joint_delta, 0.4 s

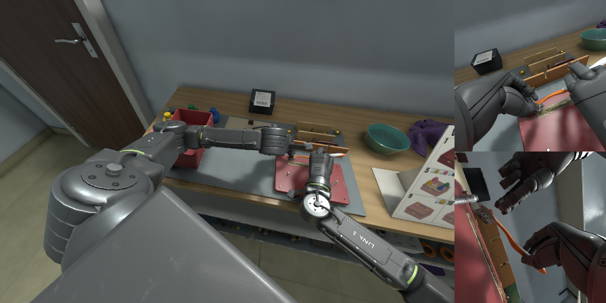R joints 51 27 -89 104 -47 -67 69, 568 -2 856, 89 -11 -44, 43 53 73, 5, tips 12 30 105, 20 48 105, 5 49 105, -9 36 47, -18 35 43. L joints 49 39 -64 117 22 -78 104, 534 84 841, 21 -43 -88, -90 -43 0, 3, tips 13 -32 104, 20 -47 105, 5 -47 105, -8 -33 56, -18 -33 50. Torso joints 646. Base. Head 38 52. Camera 113 47 1310, 48 38 -79, 62 -79 0

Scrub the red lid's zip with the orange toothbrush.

R500500500500500500500495t502511497i499494498m500495498r500499500l500500500 L511490488474511509463499t500500500i500501500m500499500r500500500l500500501 B500500500
